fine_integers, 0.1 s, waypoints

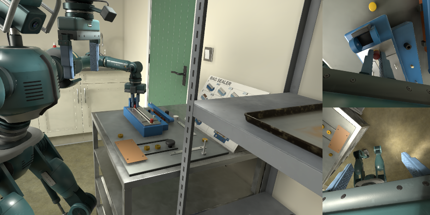R 377 -175 384, 0 0 -100, 0 -100 0, 110. L 316 454 94, 1 1 -100, 100 1 1, 15. Base. Camera 681 -690 481, -18 93 -31, 98 20 5
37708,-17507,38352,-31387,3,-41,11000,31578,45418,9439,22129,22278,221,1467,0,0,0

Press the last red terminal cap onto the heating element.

37917,-17294,38432,-31414,4,-3,11000,31610,45404,7954,22283,22124,-92,0,16,-20,-4
